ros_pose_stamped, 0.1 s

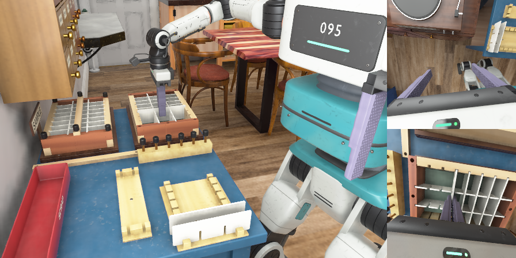R 288 -524 802, 0 0 -100, -23 -97 0, 3. L 330 290 1029, 0 0 -100, 0 -100 0, 128. Base. Camera 676 406 1263, -43 -77 -47, -87 49 0
right_pose: {position: {x: 0.2878, y: -0.5245, z: 0.8015}, orientation: {x: -0.994, y: 0.113, z: 0.001, w: 0.000}}
right_gripper: {position: 0.0032}
left_pose: {position: {x: 0.3303, y: 0.2898, z: 1.0292}, orientation: {x: -1.000, y: 0.000, z: 0.000, w: 0.000}}
left_gripper: {position: 0.1280}
base: {forward: 0.0000, left: 0.0000, turn_left: 0.000}

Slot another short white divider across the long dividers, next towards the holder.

right_pose: {position: {x: 0.2879, y: -0.5247, z: 0.7930}, orientation: {x: -0.994, y: 0.113, z: -0.001, w: 0.001}}
right_gripper: {position: 0.0002}
left_pose: {position: {x: 0.3302, y: 0.2899, z: 1.0292}, orientation: {x: -1.000, y: 0.000, z: 0.000, w: 0.000}}
base: {forward: -0.0001, left: 0.0000, turn_left: 0.000}
